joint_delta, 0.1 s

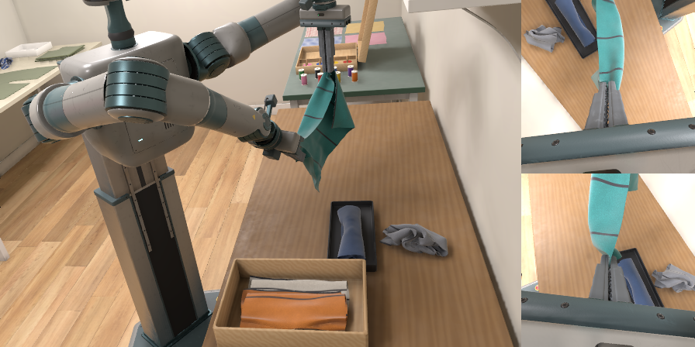R joints 110 2 -121 115 81 -9 19, 404 239 261, -15 71 -69, 98 20 0, 2. L joints 136 81 -102 128 117 -112 -24, 360 438 441, 0 0 -100, -97 -25 0, 3. Torso joints 785. Base. Camera 1212 -605 895, -66 57 -50, 70 70 -13

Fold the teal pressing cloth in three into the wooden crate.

R522529519509681457328498 L497510487505483512658502 T499 B500500500
